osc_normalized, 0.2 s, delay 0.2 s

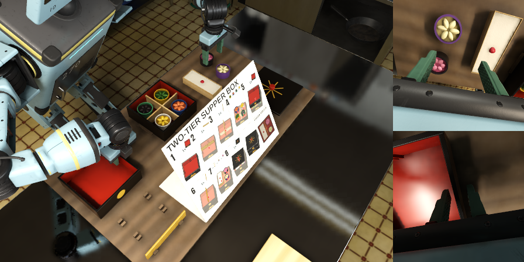R 419 -216 53, -17 4 -98, 17 99 1, 30. L 492 299 117, -1 1 -100, -18 -98 -1, 76. Base. Camera 916 -600 1000, -28 51 -81, 88 48 0

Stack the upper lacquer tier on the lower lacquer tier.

[0.002, 0.003, -0.001, 0.000, 0.000, 0.000, 1.00, 0.000, 0.000, 0.000, 0.000, 0.000, 0.000, -0.38, 0.000, 0.000, 0.000]
